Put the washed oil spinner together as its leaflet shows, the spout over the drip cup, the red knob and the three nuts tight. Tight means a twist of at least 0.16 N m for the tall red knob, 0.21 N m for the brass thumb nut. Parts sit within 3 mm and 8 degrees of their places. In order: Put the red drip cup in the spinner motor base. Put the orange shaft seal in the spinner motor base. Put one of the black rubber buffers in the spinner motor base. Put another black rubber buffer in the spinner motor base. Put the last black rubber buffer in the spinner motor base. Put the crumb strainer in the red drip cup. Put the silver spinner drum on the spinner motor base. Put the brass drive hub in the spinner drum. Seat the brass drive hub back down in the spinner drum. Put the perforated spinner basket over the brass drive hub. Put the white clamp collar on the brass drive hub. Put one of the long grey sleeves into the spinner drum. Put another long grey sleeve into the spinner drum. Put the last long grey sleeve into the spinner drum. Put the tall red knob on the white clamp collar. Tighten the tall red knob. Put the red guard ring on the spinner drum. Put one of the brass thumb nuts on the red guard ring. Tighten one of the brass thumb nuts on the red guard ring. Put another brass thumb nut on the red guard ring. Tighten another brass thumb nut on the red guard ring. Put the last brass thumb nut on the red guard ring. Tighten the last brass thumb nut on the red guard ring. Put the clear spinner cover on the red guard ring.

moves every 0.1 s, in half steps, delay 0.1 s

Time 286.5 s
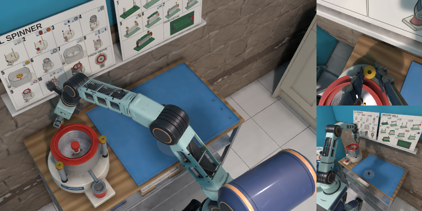C555 R425801441464592514535499594028e523722385

R502504500500584498500
R500504500500586500500
R500504502500584500500
R500504502500584500500
R500504502500576500500
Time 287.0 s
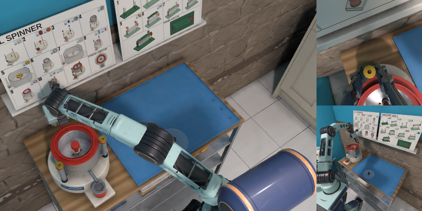C555 R425802440484593534591500540028e511728372

R502504502500566500500
R502504502500552500500
R502504502500536500500
hold
R502504502500506500500
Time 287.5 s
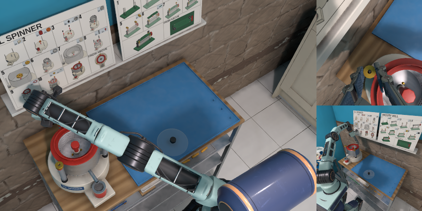C555 R424802440504593537599501487027e499745375

hold
hold
R502504502500500498510
R502504502498500498509
hold
